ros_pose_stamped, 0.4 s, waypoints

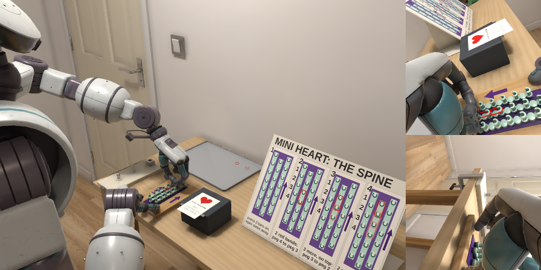R 463 191 29, 76 20 -62, -20 98 7, 43, tips 13 15 151, 21 103 153, 8 55 93. L 593 211 48, -3 -8 -100, -42 91 -6, 0, tips 23 -51 132, 29 -64 135, 9 -56 79. Camera 20 -893 832, 48 76 -44, 83 -55 -5
right_pose: {position: {x: 0.4627, y: 0.1908, z: 0.0292}, orientation: {x: -0.078, y: 0.896, z: 0.074, w: 0.431}}
right_gripper: {position: 0.0432}
right_thumb: {thumb_x: 0.0130, thumb_y: 0.0153, thumb_z: 0.1513}
right_index: {index_x: 0.0214, index_y: 0.1034, index_z: 0.1528}
right_middle: {middle_x: 0.0083, middle_y: 0.0545, middle_z: 0.0932}
left_pose: {position: {x: 0.5925, y: 0.2112, z: 0.0476}, orientation: {x: 0.213, y: -0.976, z: 0.036, w: 0.025}}
left_gripper: {position: 0.0000}
left_thumb: {thumb_x: 0.0233, thumb_y: -0.0511, thumb_z: 0.1325}
left_index: {index_x: 0.0286, index_y: -0.0642, index_z: 0.1352}
left_middle: {middle_x: 0.0087, middle_y: -0.0562, middle_z: 0.0794}

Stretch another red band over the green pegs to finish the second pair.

right_pose: {position: {x: 0.4637, y: 0.1904, z: 0.0136}, orientation: {x: -0.084, y: 0.902, z: 0.066, w: 0.419}}
right_gripper: {position: 0.0412}
right_thumb: {thumb_x: 0.0241, thumb_y: 0.0148, thumb_z: 0.1527}
right_index: {index_x: 0.0272, index_y: 0.0990, index_z: 0.1541}
right_middle: {middle_x: 0.0087, middle_y: 0.0545, middle_z: 0.0932}
left_pose: {position: {x: 0.5918, y: 0.2240, z: 0.0415}, orientation: {x: 0.213, y: -0.976, z: 0.036, w: 0.025}}
left_gripper: {position: 0.0003}
left_thumb: {thumb_x: 0.0270, thumb_y: -0.0671, thumb_z: 0.1235}
left_index: {index_x: 0.0311, index_y: -0.0482, index_z: 0.1243}
left_middle: {middle_x: 0.0087, middle_y: -0.0560, middle_z: 0.0785}
